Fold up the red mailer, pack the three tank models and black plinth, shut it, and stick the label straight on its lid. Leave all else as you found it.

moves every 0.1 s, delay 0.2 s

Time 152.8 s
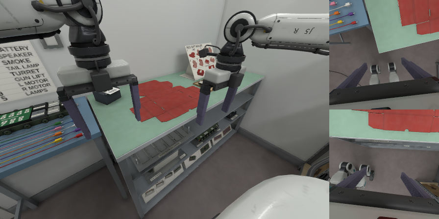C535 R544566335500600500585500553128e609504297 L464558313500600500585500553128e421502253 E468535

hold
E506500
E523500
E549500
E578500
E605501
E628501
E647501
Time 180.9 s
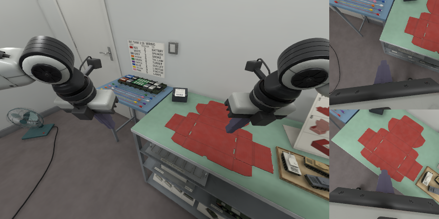C538 R556577321501594534600500496000e621535268 L451577326501594534600500495000e381523275 E502538

B504500434
B504500438
B503500443
B503499449
B503500455
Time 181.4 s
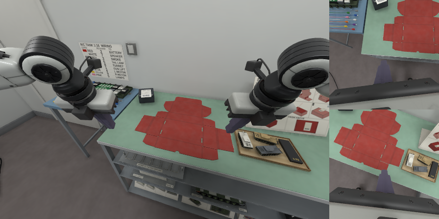C538 R556577321501594534600500496000e622535266 L451577325501594534600500496000e383523278 E502538

B503500460
R499500500 L499500500 B502500467
R499500500 B501500474
B501500481
L499500500 B501500487
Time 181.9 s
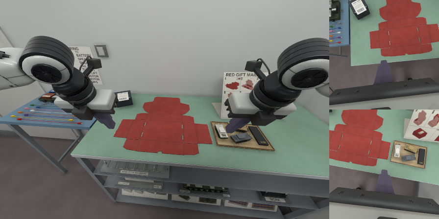C538 R556577321501594534600500496000e621535268 L451576325501594534600500496000e381523275 E502538

R499500501 L499500500500499500500
hold
hold
hold
L500500500
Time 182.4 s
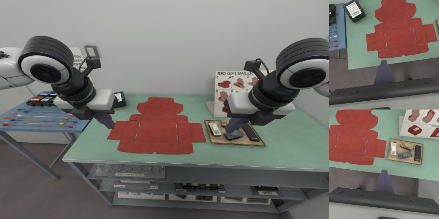C538 R556577321501594534600500496000e621535269 L451576325501594534600500496000e381523275 E502538

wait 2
R497508518503500497500 L496508518501500500500
R494516537505501495500 L492517537503500500500
R491521549507501493500 L489523549503500500500
R490522555509501492500 L488522555504500500500
R490522559510501492500e469507526 L487523559505500500500e510509512
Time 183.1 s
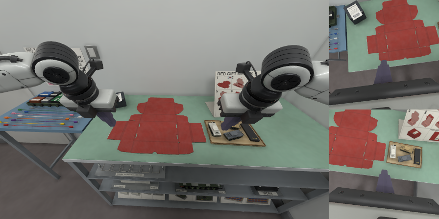C538 R554581332506592538600495495000e615537276 L449581336501593536600500496000e382526277 E502538

R490523562510501492500e467508525 L486525562505500500500
R489525563510501491500e463509525 L485525563505500499500
R489526562510501491500 L486526562506500499500
R490525559510501492500 L487527559506500500500
R491525555510501493500 L488526555505500500500
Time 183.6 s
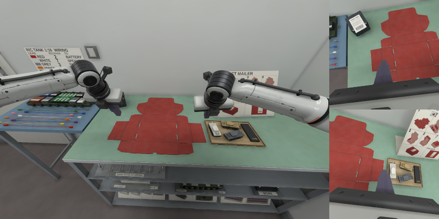C538 R549594364522583552598480491000e595542290 L441594368502591542600500496000e390533286 E502538

R492526548509501493500 L489527548504500500500
R492527540507500494500 L491528540504500500500
R494527528506500496500e471513505 L494527529e520514510
R497526518504500498500 L497527519503499500500e516512508
R499528509 L499528509
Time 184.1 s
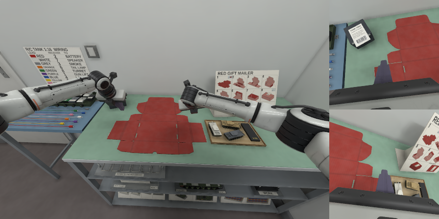C538 R545607388532572561594470485000e578549296 L436608392502588548600500496000e401541293 E502538

R499530503 L500530503
R500528500 L500528501
R500524499 L500524500
R500518500 L500517500
R500513500 L500512500
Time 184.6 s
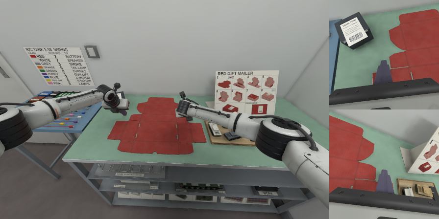C538 R544622393534569564594469484000e570557296 L435624397501587550600500497000e407549295 E502538

R500508500 L500509500
R500506499 L500506500
R500503500 L500502500
hold
R500502500500500500500
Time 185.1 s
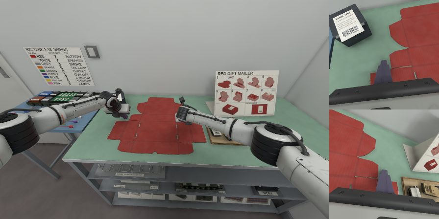C538 R544629393533569564594469484000e568560295 L435630397501586550600500497000e408552296 E502538

hold
hold
R497502498 L503501497
R495502495 L506501494
R493502492 L507501492
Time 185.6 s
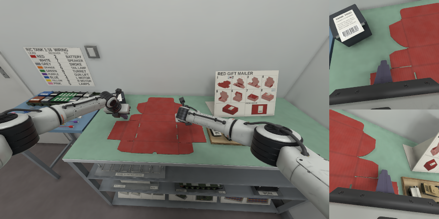C538 R544629393534569564594469484000e568561295 L435630397501586550600500497000e408552296 E502538

R493502490 L506501491
R494502487 L504501489
R496502484 L501501487499501500500
R497501479499501500500e512497499 L498501483e485494492
R497501473e513497499 L497501479499502500500e480493490
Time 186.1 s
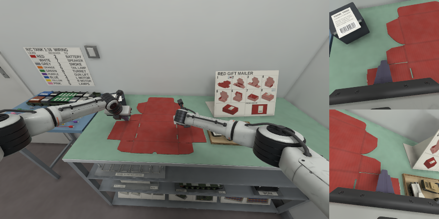C538 R541629388534568565594469484000e569561294 L438630392501586550600500497000e405551294 E502538

R496501466499502500500e515499497 L496501472e476494486
R495501460 L495501467499502500500e474495483
R495501455499502500500 L495501463499502500500
R495501453499503500500 L495501461499502500500
R495501454499503500500 L495501462499502500500
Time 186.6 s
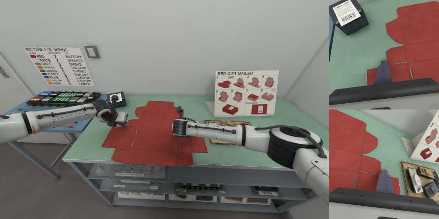C538 R539629368535568564593469482000e579561293 L435630376503586551600501493000e390548285 E502538

R495501458499503500500e506504497 L495501465499502499500
R496501465e503503498 L496501471499502499500
R497501471499502500500e501504498 L497501476
R498501478e500505498 L498501482499501500500
R499500484e500502499 L499500487
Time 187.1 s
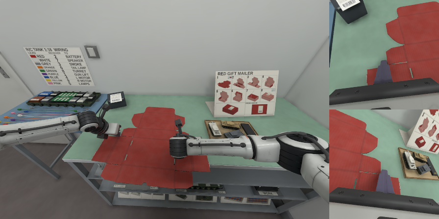C538 R536629349537569562593469479000e582563291 L433630360505586550600500490000e381547276 E502538

R501495493 L498495495
R503487501 L497487502
R502479503 L498479504
R500476501 L503476498501500498515
R499478500499499500500 L517485485505501485500
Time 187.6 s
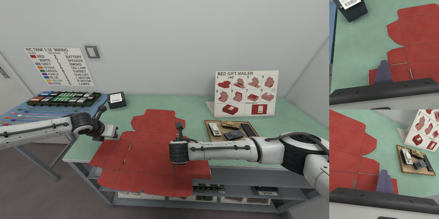C538 R537625344538569562592469478000e583563290 L432627356505587549599500490000e377546272 E502538

R500483500498498500500 L530495472508501472530
R500487500497496501500 L534500461509500465500
R501489501496495502500 L533499457508499463500
R503490501495492502500e517486497 L516495454504496468500
R503489502494490503500 L493491455498493477500
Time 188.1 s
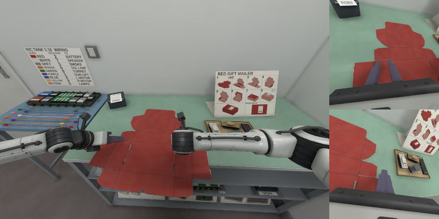C538 R537616344534572561594470483000e586558291 L444621343538571559591461488030e369547257 E502538

R502490501493489503500 L479487461495492484500
R502492502494490503500 L475486469495492488500
R502494502495490503500 L474487473494492490500
R502494502495489504500 L476488475495493491500
R503493502494487505500 L479489474496495492500
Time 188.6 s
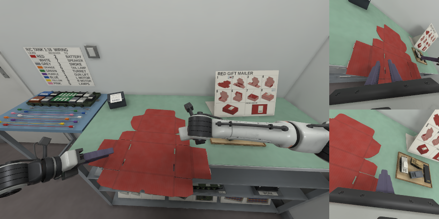C538 R538610345518580557596474506000e598551287 L436614321552556564571430504030e362536227 E502538

R503493502494485505500 L483491474496498493500
R503493502495484505500 L492497475495503493500
R503494502496484506500 L501504477494508494500
R503494503496483507500 L509509478492513493500
R504494502496481507500 L514512477489519489500e500502529
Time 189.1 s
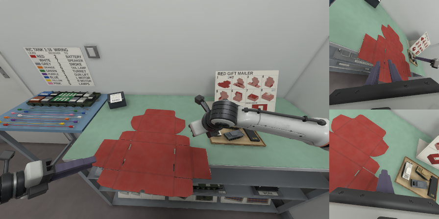C538 R539606346497586551594484532000e608548281 L429610308558554560562422510030e364520222 E502538

R504494502498479508500 L516515476488523486500
R504494503499478509500 L515516476491520483500
R504494503500478510500 L514515477495514481500
R504494502502478510500 L512511478500507478500
R504494502504479511500 L511508479504500476500
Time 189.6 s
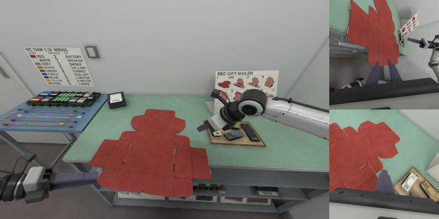C538 R541603347467585540576500564000e619547270 L437617296586543527543410505030e363526234 E502538

R504494502505481511500 L510506481507495475500
R503495502505482510500 L508507484508492476500
R502496502505483510500 L506508489508490480500e511550480
R502496502506485510500e499508499 L504509495505485486503
R503496502507488509500 L500513501499475496500
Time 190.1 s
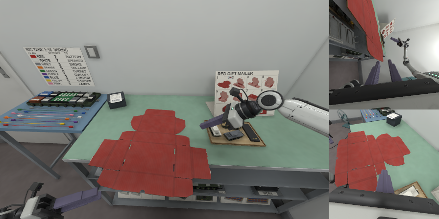C538 R544600348436572527545507589000e623552264 L442622286593496535498400494030e365561226 E502538

R503497501506490507500 L498517505494468503506
R501498500504492506500 L497519506493465504500
R500498501503494505500 L497516506495469503500
L497509503497483502500
R500499500 L499503501499495501500
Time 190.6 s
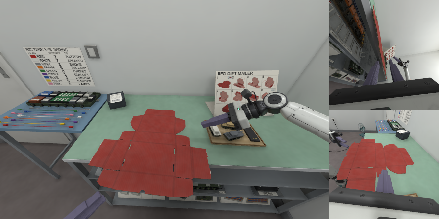C538 R545598349423561521529503596000e622555264 L442630287565498576499400499036e367565215 E502538

hold
L500500500
hold
hold
R499498501501499501500 L513500520500500500496
R497495502502499502500 L526500540500500500492
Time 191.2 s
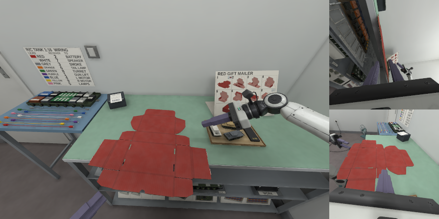C538 R545598349422559521528503596000e621556264 L441631288557500582500400500036e369568210 E502538

R496494503502498503500 L531499547
R495493503502498503500 L530500544500500500485
R496493503502498503500 L526500538
R497492503502499503500 L521500530499500501493
R496491503502499504500 L516501522
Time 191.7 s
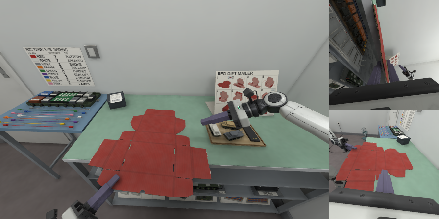C538 R543595350420556520525501597000e621557265 L453631306557499582500400499021e376580212 E502538

R495491503503498504500 L511500515499500500486
R496492504503498504500 L506501508
R496491504503498504500
R495490504502498504500
R495491504502498504500
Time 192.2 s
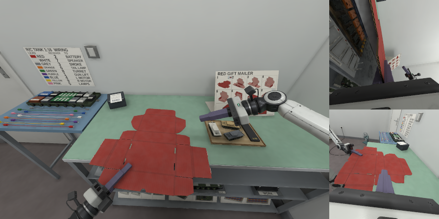C538 R541590352415549520522498598000e619559267 L461631317557500582500400500003e381588216 E502538

R495491504503498504500
R495492503503499503500 L499499499
R493492503503499503500 L498493497500500496500
R492492504502499503500 L496484495499500491500
R492494504502499503500 L494472493498500485500
